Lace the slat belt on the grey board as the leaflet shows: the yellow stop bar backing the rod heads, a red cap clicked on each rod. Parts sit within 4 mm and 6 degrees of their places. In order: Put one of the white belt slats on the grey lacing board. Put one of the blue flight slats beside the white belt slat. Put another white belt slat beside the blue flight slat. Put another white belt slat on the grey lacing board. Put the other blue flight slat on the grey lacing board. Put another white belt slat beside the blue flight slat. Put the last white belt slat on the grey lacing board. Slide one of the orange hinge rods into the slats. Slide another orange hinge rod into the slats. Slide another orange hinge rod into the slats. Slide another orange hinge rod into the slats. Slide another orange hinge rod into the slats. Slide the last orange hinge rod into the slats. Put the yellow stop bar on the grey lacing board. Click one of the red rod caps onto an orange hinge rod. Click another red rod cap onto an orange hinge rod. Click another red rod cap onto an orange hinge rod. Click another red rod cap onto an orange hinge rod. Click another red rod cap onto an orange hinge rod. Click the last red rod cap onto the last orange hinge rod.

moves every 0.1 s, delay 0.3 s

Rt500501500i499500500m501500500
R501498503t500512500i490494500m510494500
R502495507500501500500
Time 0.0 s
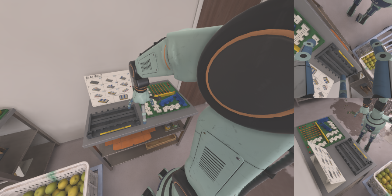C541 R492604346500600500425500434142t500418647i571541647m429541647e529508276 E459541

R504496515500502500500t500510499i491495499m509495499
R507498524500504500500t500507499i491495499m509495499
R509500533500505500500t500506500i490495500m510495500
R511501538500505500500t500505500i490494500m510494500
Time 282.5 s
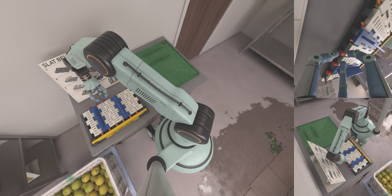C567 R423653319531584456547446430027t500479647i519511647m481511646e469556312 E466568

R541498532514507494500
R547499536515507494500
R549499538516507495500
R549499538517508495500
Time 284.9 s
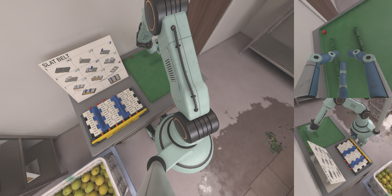C567 R523652431545572552479565427027t500479647i518511647m482511646e513544341 E466568

R526505550517504504500
R517513533512503503500
R507519517
R502515507503500500500
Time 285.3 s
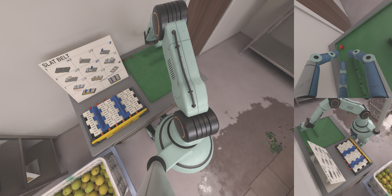C567 R535653454546561565470579447027t500479647i518511647m482511646e519557351 E466568

R501507502
R500502501
hold
hold
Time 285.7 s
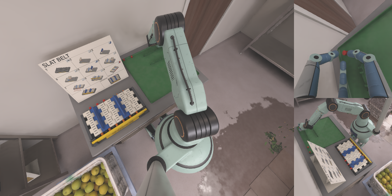C567 R537659459546557568468582452027t500479647i518511647m482511646e520564354 E466568

hold
R503503504
R506506509
R507508511
R506506510
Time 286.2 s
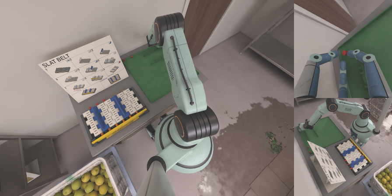C567 R537659459546557568468582452027t500479647i518511647m482511646e520565354 E466568

R504504506
R502501503
R501500501
hold
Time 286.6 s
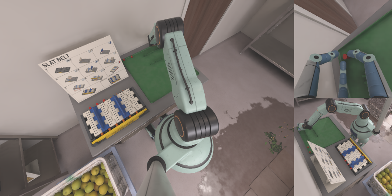C567 R540662464546557568468582452027t500479647i518511647m482511646e522570356 E466568

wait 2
Rt500505500i495497500m504497500
hold
Rt500505500i495497500
Rt500505500i495497500m504498500
